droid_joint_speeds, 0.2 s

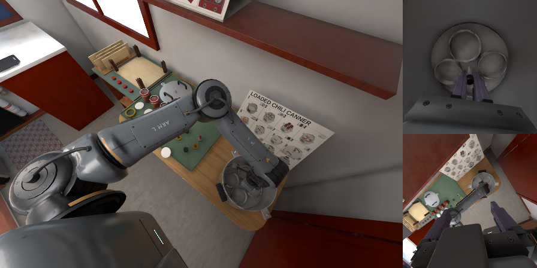R joints 152 2 -137 52 74 111 -53, 450 -13 746, 16 11 -98, -31 -94 -16, 94. L joints 91 -2 -121 87 -59 3 92, 423 -38 83, 0 0 -100, 100 3 0, 17. Torso joints 767. Base. Head 47 63. Camera 203 46 790, 31 33 -89, 73 -68 0

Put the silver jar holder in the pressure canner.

[0.00, 0.00, 0.00, 0.00, 0.00, 0.00, 0.00, 0.00, -0.05, -0.01, -0.04, -0.06, 0.03, -0.02, -0.04, 1.00, 0.000, 0.000, 0.000, 0.00, 0.00, 0.00]
